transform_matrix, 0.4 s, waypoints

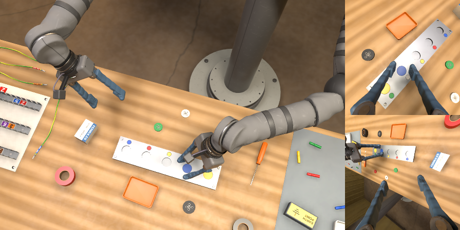R 701 -202 174, -8 51 -86, 53 -71 -47, 90. L 718 97 31, 38 -30 -87, -61 -79 0, 40. Camera 945 208 1147, -29 -21 -93, -55 83 -1
right matrix: 0.847 0.525 -0.079 0.701 0.487 -0.708 0.512 -0.202 0.213 -0.473 -0.855 0.174; gripper: 0.090
left matrix: 0.692 -0.611 0.384 0.718 -0.534 -0.792 -0.297 0.097 0.486 0.000 -0.874 0.031; gripper: 0.040

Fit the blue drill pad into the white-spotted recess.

right matrix: 0.847 0.525 -0.083 0.701 0.488 -0.707 0.512 -0.202 0.210 -0.474 -0.855 0.173
left matrix: 0.692 -0.611 0.384 0.697 -0.533 -0.792 -0.297 0.112 0.486 0.001 -0.874 0.070; gripper: 0.080
